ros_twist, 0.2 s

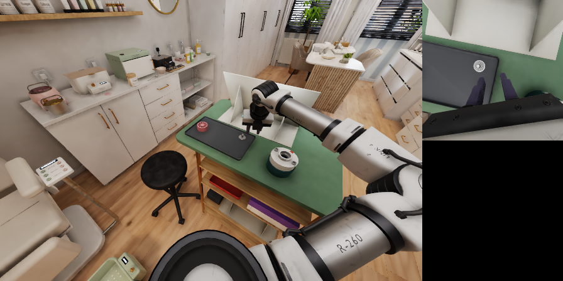R 739 -217 88, 32 -11 -94, -21 -98 4, 34. Base. Camera 252 -4 500, 72 -3 -69, -5 -100 0

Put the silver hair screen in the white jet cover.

twist: {linear: {x: 0.149, y: 0.090, z: -0.062}, angular: {x: 0.02, y: -0.35, z: -0.35}}
gripper: {position: 0.034}
cmd_vel: {linear: {x: 0.000, y: 0.000}, angular: {z: 0.00}}
